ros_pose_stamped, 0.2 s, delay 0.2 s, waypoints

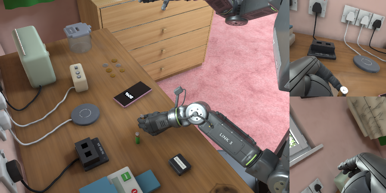R 515 -94 1109, 43 86 -26, 90 -41 14, 81, tips 13 -10 103, 18 89 104, 3 90 105, -11 90 102, -24 88 86. L 484 138 801, 67 -47 -58, -57 -82 0, 3, tips 12 -27 104, 13 -47 105, 5 -37 60, -8 -34 53, -18 -33 48. Camera 317 679 1457, 20 -69 -70, -96 -27 -1
right_pose: {position: {x: 0.5146, y: -0.0935, z: 1.1087}, orientation: {x: -0.643, y: -0.465, z: -0.540, w: 0.281}}
right_gripper: {position: 0.0806}
right_thumb: {thumb_x: 0.0125, thumb_y: -0.0103, thumb_z: 0.1033}
right_index: {index_x: 0.0178, index_y: 0.0890, index_z: 0.1043}
right_middle: {middle_x: 0.0033, middle_y: 0.0896, middle_z: 0.1053}
right_ring: {ring_x: -0.0106, ring_y: 0.0899, ring_z: 0.1022}
right_little: {little_x: -0.0236, little_y: 0.0878, little_z: 0.0858}
left_pose: {position: {x: 0.4835, y: 0.1382, z: 0.8009}, orientation: {x: 0.847, y: -0.268, z: 0.439, w: 0.138}}
left_gripper: {position: 0.0032}
left_thumb: {thumb_x: 0.0123, thumb_y: -0.0265, thumb_z: 0.1044}
left_index: {index_x: 0.0134, index_y: -0.0475, index_z: 0.1052}
left_middle: {middle_x: 0.0048, middle_y: -0.0372, middle_z: 0.0601}
left_ring: {ring_x: -0.0078, ring_y: -0.0340, ring_z: 0.0527}
left_little: {little_x: -0.0177, little_y: -0.0327, little_z: 0.0482}

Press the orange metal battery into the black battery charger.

right_pose: {position: {x: 0.5145, y: -0.0936, z: 1.1088}, orientation: {x: -0.642, y: -0.465, z: -0.541, w: 0.280}}
left_pose: {position: {x: 0.4840, y: 0.1389, z: 0.8115}, orientation: {x: 0.847, y: -0.267, z: 0.439, w: 0.138}}
left_gripper: {position: 0.0000}
left_thumb: {thumb_x: 0.0135, thumb_y: -0.0393, thumb_z: 0.1002}
left_index: {index_x: 0.0154, index_y: -0.0356, index_z: 0.1005}
left_middle: {middle_x: 0.0049, middle_y: -0.0373, middle_z: 0.0551}
left_ring: {ring_x: -0.0084, ring_y: -0.0339, ring_z: 0.0493}
left_little: {little_x: -0.0172, little_y: -0.0327, little_z: 0.0447}
